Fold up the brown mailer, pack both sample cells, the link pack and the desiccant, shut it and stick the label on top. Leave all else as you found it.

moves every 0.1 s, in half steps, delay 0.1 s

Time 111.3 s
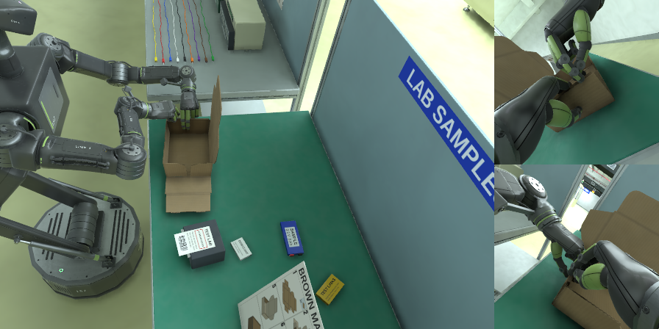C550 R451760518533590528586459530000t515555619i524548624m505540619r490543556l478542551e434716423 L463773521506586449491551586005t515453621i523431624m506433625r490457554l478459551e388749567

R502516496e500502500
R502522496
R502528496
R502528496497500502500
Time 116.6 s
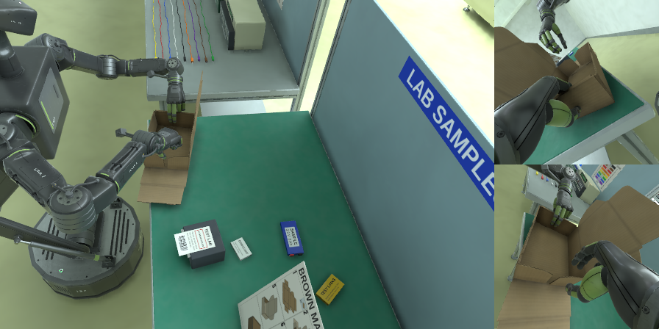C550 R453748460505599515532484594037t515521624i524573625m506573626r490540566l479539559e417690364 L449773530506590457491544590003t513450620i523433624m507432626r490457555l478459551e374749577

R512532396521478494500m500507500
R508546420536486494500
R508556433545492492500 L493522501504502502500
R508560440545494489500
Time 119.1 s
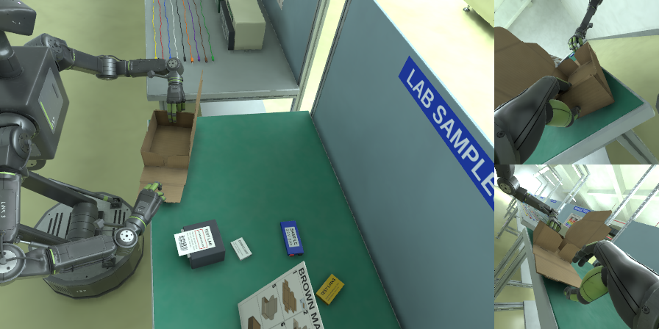C550 R445766426520571568519430568052t515514624i524580626m506580626r490540566l479539559e374723343 L449773531506589455491545589002t513450620i523433624m507432626r490457555l478459551e374750577

R500520536512500496500e490564529
R499508557509498498500e496564534
R501488566t500498500i500502500m500502500e501550530 L493522501504502502500
R502456563500498500500e509524518 L493522498508502501500
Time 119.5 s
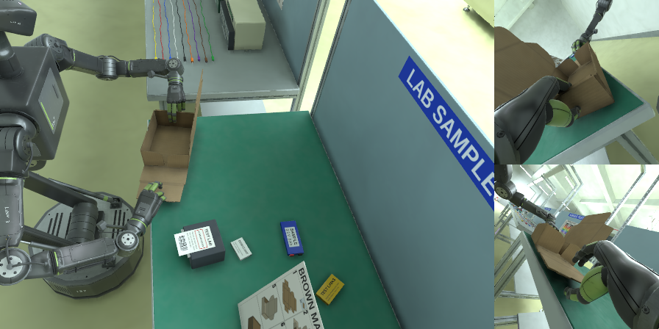C550 R445770433522564574518423561052t515514624i524580626m506580626r490540566l479539559e371738349 L449773531505589454491546588002t513450620i523433624m507432626r490457555l478459551e374750576

R502430554497492500500t500491500i500508500m500509500e522508511 L493522498511502501500
R503416552497486500500t501491500e537500508 L493520498512502503500
R502416557498482501500t501489500i500509500m500509500e554490510 L493520498512502503500
R501422566496480501500t501487499i500509500m500508500 L495520497514502502500
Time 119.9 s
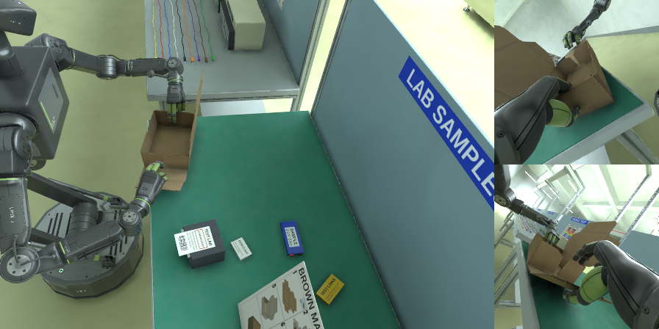C550 R445757445518565574514424563067t515506624i524587626m506588626r490540566l479539559e376741352 L449773531506591458491542590002t513450620i523433624m507431626r490457555l478459551e374749577

R500430574493478501500t501488499i500510500m500509500 L493520498512502503500
R499440582493478501500t501487497i500510499m500511499 L493522498
R500450587494484502500t501493499i500505500m500506500
R500466590496492501500t501499500m500503500e569496545
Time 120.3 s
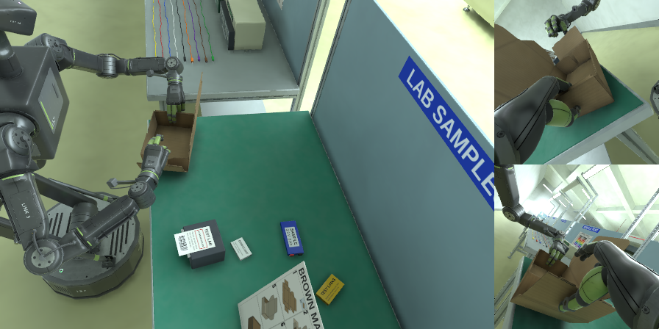C550 R445743460505568573504427568096t515487622i524599626m506599626r490540566l479539559e392738357 L449773530506593463491537592002t514450620i523433624m507431626r490457555l478459551e374748578

R499486582500496500500t500508503i500488500m500488500e552504543
R500508564t500510503i500489500m500488500
R500528538504500499500i500491499m500489500
R500544513509502498500i500491499m500488500
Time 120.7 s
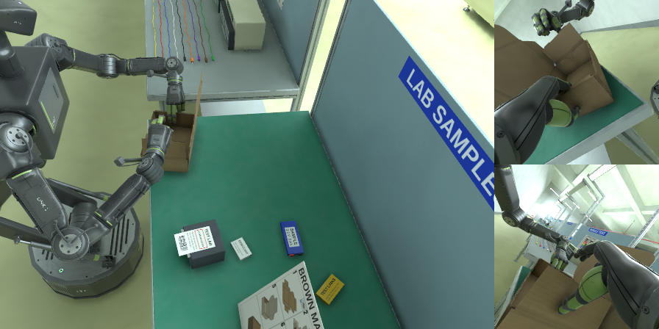C550 R445740476501569572502428569089t515488623i524591626m506592625r490540566l479539559e404739367 L448773530506593463491537592002t513450620i523433624m507431626r490457555l478459551e375748578

R499544498510502500500i500489500m500488500
R500530497i500488500m500488500 L494522502504502502500
Rt500504500i500499500m500499499
Rt501518501i499493499m500494498r500500498l500500499
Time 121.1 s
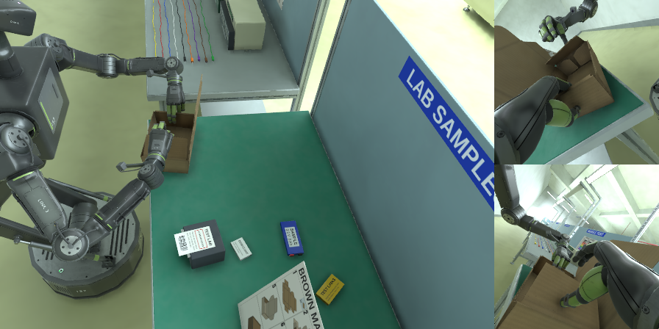C550 R445746477503566575502425566068t515497625i524580625m506579626r490540566l479539559e400745369 L448773530506593464491536593002t513450620i523433624m507431625r490457555l478459551e375748578

Rt501536498i498486498m499486496r500500497l500500497
Rt503551492i498478495m499479493
Rt503542488i498479495m499480494r500500497l501500497
Rt499493501i501506502m501507504r500500502l500500502
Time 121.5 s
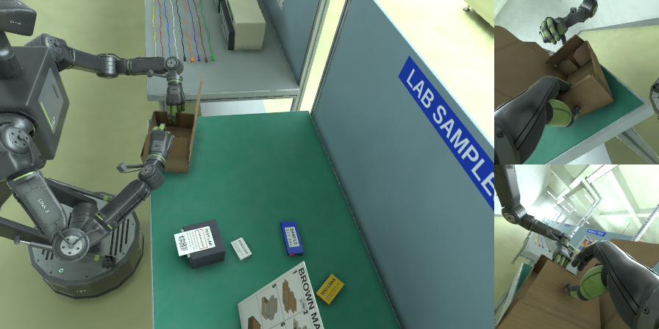C550 R445747477502566575502425566021t516529624i522565623m506565621r490540564l479540557e400745369 L448773530506593464491536593002t513450620i523433624m507431625r490457555l478459551e375748578

R499504498496500501500t497475506l500499502
R499508493487500500500t498478506i502512504m501512505r500500502l500500502
R498510488484500500500t499487502r500500501l500500502
R498510488484502500500t499494501i501498500m500498500
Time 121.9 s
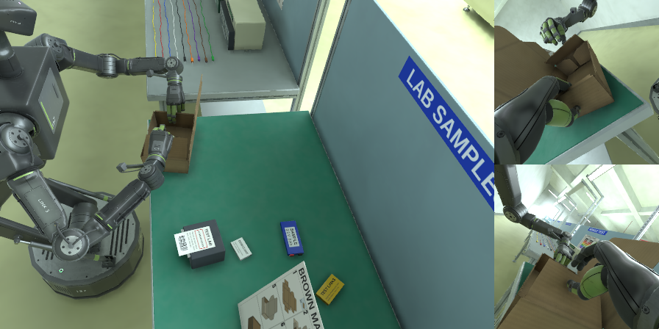C550 R445748477502569573502427569029t515526624i523570625m506570625r490540565l479539558e401744368 L448773530506593464491536593002t513450620i523433624m507431625r490457555l478459551e375748578

R497512490483502501500i500498500l500500501
R498512488483500501500t500493501i500501500m500502501
R500508490481500502500t500494500m500503500e514466486
R500504490478500502500t500493500i500504500m500504500
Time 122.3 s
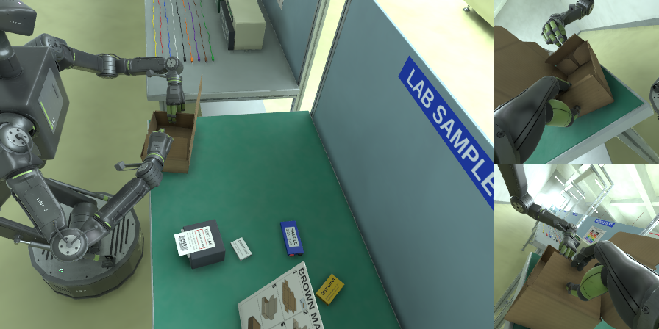C550 R445751473503577564503436577031t514523625i524569625m506569625r490540566l479539560e402738365 L448773530506593464491536593002t513450620i523433624m507431625r490457555l478459551e375748578

R501498492477500500500i500504500m500504500
R500500490477500500500t501500500i500505500m500504500
R500502490484500500500t501499500i500507500m500505500
R498504491
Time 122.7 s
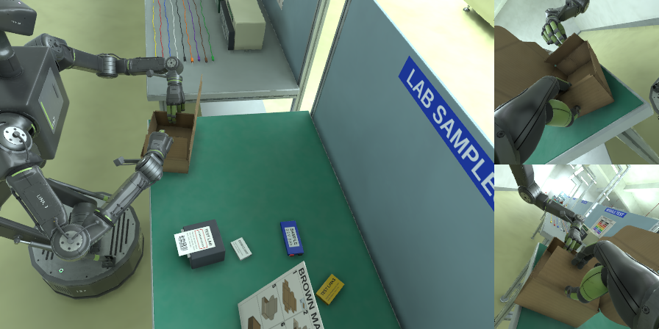C550 R445752470502586550503450586043t514516625i524575626m506574625r490540566l479539560e406731363 L448773530506593464491536593002t513450620i523433624m507431625r490457555l478459551e375748578

R499504493497500500500t500495500i499509499m500507500
R499506493t500497500i500506499m500503500
R499506493t500492500i499511499m500508500
R499508493t500497500i500506500m500503500
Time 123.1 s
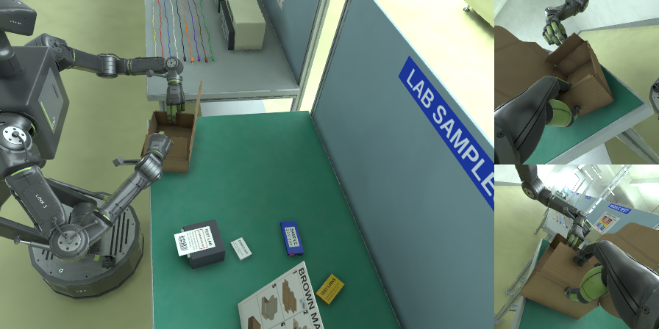C550 R444753468502588547503453588054t515513625i523584625m507581625r490540566l479539560e406730362 L448773530506593464491536593002t513450620i523433624m507431626r490457555l478459551e375748578

R499512496508500501500t500492500i500510500m500508500
R500516497520500499500t500496500i500506500m500504500
R500520497529500498500t500492500i500509499m500507500
R500520500530500499500t500501499i500498500m499500500
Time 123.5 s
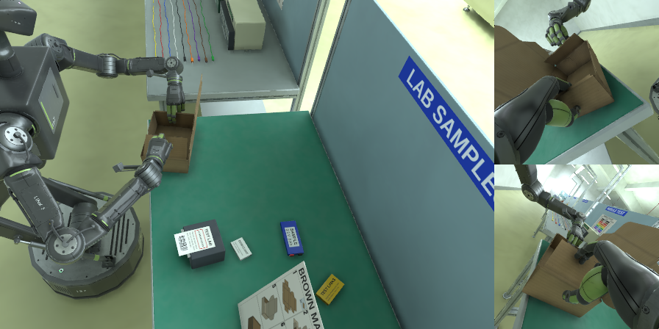C550 R444755467502584554503446584069t515506625i523594625m507587625r490540566l479539560e402733361 L448773530506593464491536593002t513450620i523433624m507431626r490457555l478459551e375748578

R501518507518500501500i500493501m500499500
R501514517504500499500t500506500i500488501m500495500
R502510522497500500500t500505500i500493500
R502510522493500501500t500505500i500492500m500495500
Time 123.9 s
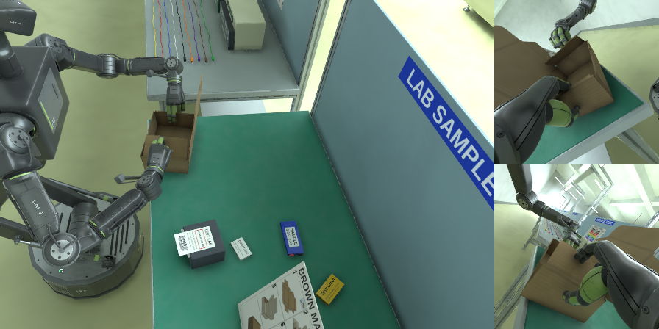C550 R444758468503576565502435576066t515507624i523589625m506587625r490540566l479539560e397740363 L448773530506593464491536593002t513450620i523433624m507431625r490457555l478459551e375748578

R499510518484500500500t500504500m500495500
R500508516473500501500t500504500i500494500m500496500e540460502
R500506513466500502500t500499500i500495500m500496501e547450504
R500506510466500502500i500495500m500492501e546452509
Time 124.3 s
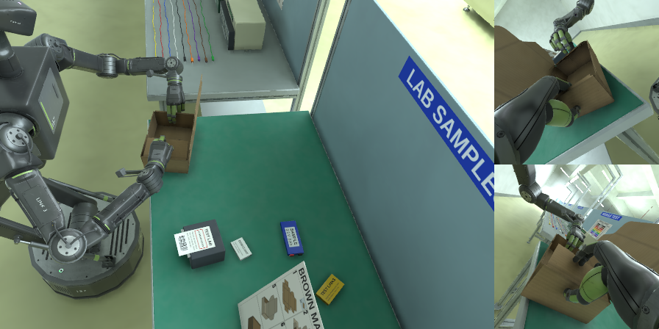C550 R444761471502583556503444583055t515511624i523581625m506582625r490540566l479539560e403737364 L448773530506593464491536593002t513450620i523433624m507431625r490457555l478459551e375748578

R499506508466500502500i500495500m500496500e540462514
R499508506466500502500i500492500m500492500
R500508503467500501500i500495500m500494499
R500508500467500501500i500492500m500491500
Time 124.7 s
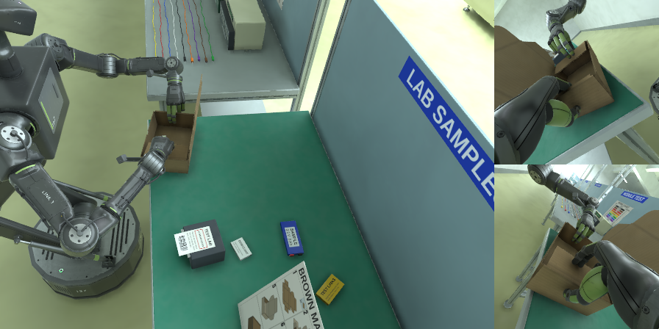C550 R445763472501594534503466594051t515510624i523575625m506578626r490540566l479539560e411728367 L448773530506593464491536593002t513450620i523433624m507431626r490457555l478459551e375748578

R500506500467500501500t501509500i500497500m500497499
R500506500466500502500r500500499l500500498
R500506500466500502500i500499499r500501498
R500506500466500502500l500500498
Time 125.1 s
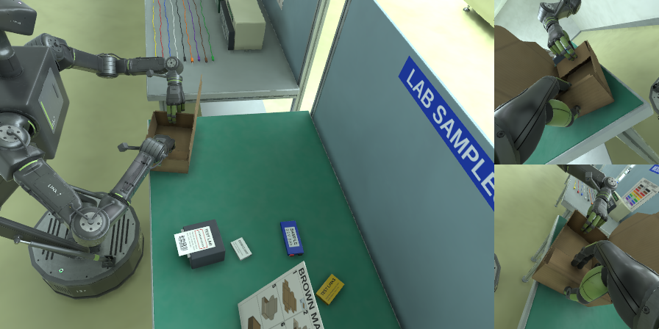C550 R445764471500599510503490599041t516516624i524572626m506574625r490540566l479539559e418723373 L448773530506593464491536593002t513450620i523433624m507431626r490457555l478459551e375748578

R500506500470500501500r500500498
R499504498474500500500
R499504498474500500500
R500504500476500502500
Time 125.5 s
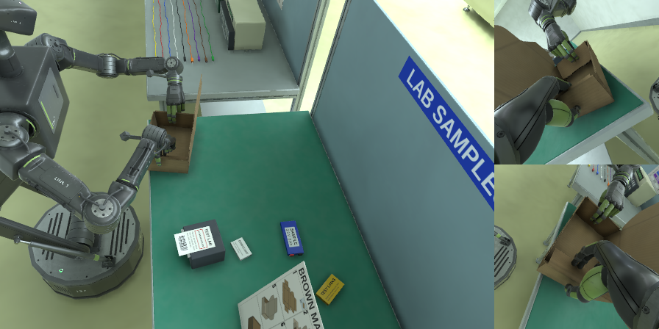C550 R445766470500599488504512599039t516519624i524572625m506574625r491540563l479539557e424720380 L448773530506593464491536593002t513450620i523433624m507431626r490457555l478459551e375748578

R500502500484500500500
hold
hold
hold
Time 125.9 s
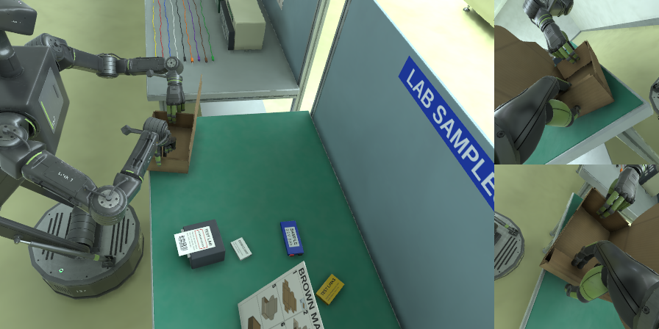C550 R445766469500597477504523597039t516519624i524572625m507574625r491540563l479539557e427717385 L448773530506593464491536593002t513449620i523433624m507431626r490457555l478459551e375748578

hold
R500504497508500501500
R499508496517500499500l500501499
R498510491520500499500t500505500i500495500m500495500e477514462
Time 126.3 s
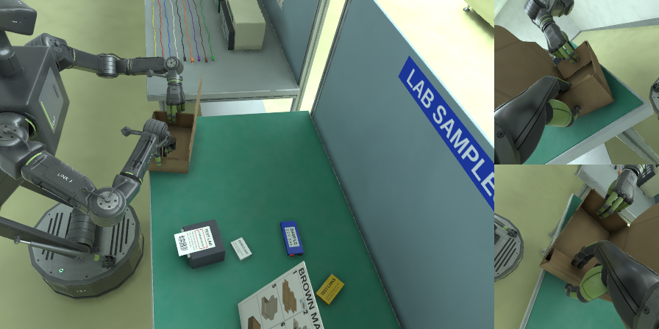C550 R445767469499598481504519598038t516519624i524571625m506574625r491540563l478539557e427718384 L448773530506593464491536593002t513449620i523433624m507431626r490457555l478459551e375748578

R498512491522500498500t500505499i500495500e476514463
R499512493523500500500i500494500m500495499
R499510493520500499500t500504499i500494499m500495499
R499506496513500500500
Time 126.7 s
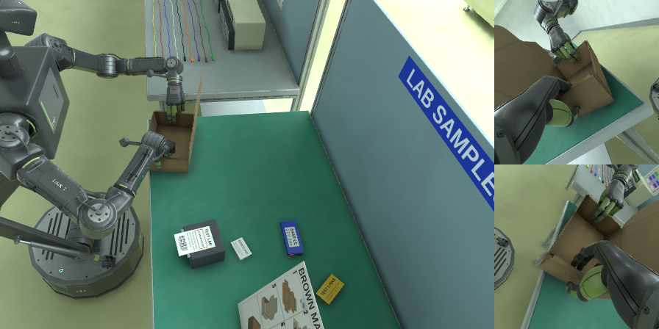C550 R445769468500600496504504600029t516524623i524568625m506569624r491540563l478540556e422721377 L448773530506593464491536593002t513450620i523433624m507431626r490457555l478459551e375748578

Rm500497500
Rt499503500i499496500m500497500
R500500500503500500500t500504500i499495500m500496500
R499500496514500499500t500505499i499494499m500496499
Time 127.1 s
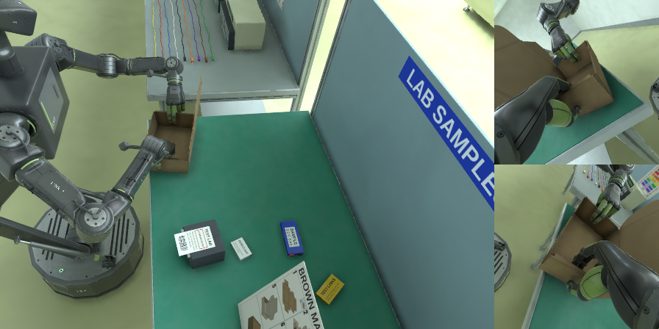C550 R444769468500600500504500600023t516527623i524565625m507566624r491540563l478540556e420723374 L448773530506593464491536593002t513449620i523433624m507431626r490457555l478459551e375748578

R499500493527498499500t500506499i499493499m499495499r499501499
R500498490534498498500t500507499i499492499m499494499
R500496490537500498500t500507499m500494499
R500496490537502498500t500508498i499491497m500493498l501500499
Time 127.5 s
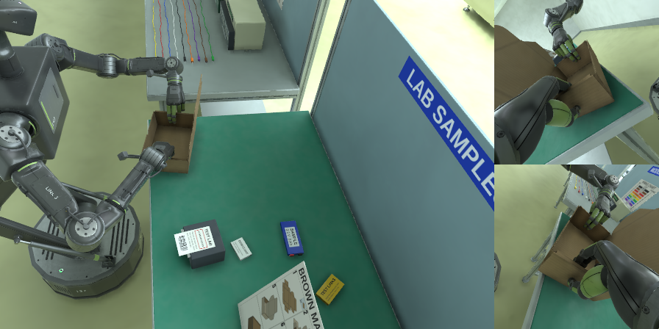C550 R444769468501598519503481598015t516532623i523562626m506563625r490541562l478540556e414726369 L448773530506593464491536593002t513449620i523433624m507431626r490457555l478459551e375748578

R501496492537500498500t501510497i499489497m500491497r500500499
R503496490537500498500t501510497i499488496m499490496
R503496490534502498500t501511497
R502496493522502498500t501511497i498487496m499489496
